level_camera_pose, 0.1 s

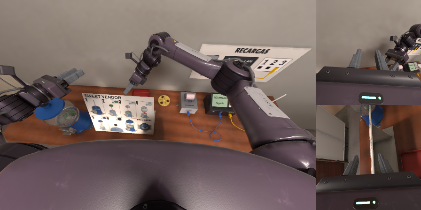R -161 456 342, -65 68 -34, 4 47 88, 50. L -326 311 319, 46 17 87, 88 -21 -42, 34. Base. Camera 768, 0 88 48, 100 0 0
R460614336435568466504547588050 L418578330546517587588479458034 B500500500

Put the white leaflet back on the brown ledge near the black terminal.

R454617337434567466505550587050 L419578330546517587588479458034
